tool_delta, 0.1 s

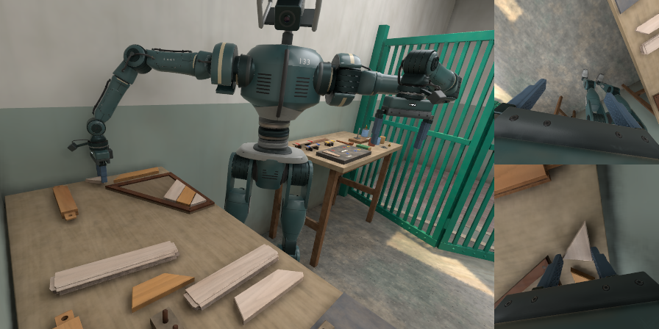R -553 458 949, 0 100 0, -65 0 76, 54. L 437 152 693, 0 100 0, -100 0 8, 110. Base. Camera 487, 3 35 94, 100 -9 0

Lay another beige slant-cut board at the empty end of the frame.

R500499470500500500493 L500500500 B500500500
